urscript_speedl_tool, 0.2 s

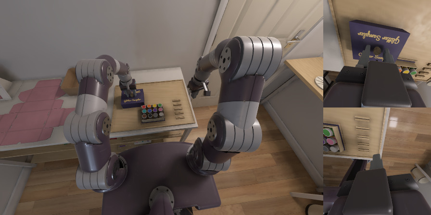R 190 566 422, 0 100 0, 92 0 40, 0. L -209 655 501, 0 100 1, 99 0 12, 40. Base. Camera 746, 0 86 52, 100 0 0

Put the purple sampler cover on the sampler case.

speedl(in_tool([0.000, 0.000, 0.000, 0.00, 0.00, 0.00]), a=5) # right
rq_move(254) # right
speedl(in_tool([0.000, 0.000, 0.031, 0.00, 0.00, 0.00]), a=5) # left
rq_move(147) # left
set_base([0.000, 0.000, 0.00])
